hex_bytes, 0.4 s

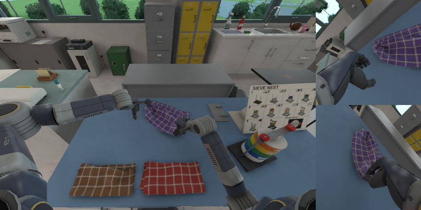R 129 580 367, 0 100 0, -32 1 95, 0, tips 14 45 121, 16 59 125, 5 59 125, -13 52 122, -28 54 109. L -127 510 452, 0 100 0, -1 0 -100, 49, tips 14 -15 124, 21 -79 125, 4 -79 126, -12 -80 122, -27 -82 109. Base. Head 0 44. Camera 1442, 0 70 72, 100 0 0

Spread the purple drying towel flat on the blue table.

8FB713875804808A6BFFF8008008008008008008008008008008008008008008008008008008008008007C4800800800800800800800800800800800800800800800800800800800800
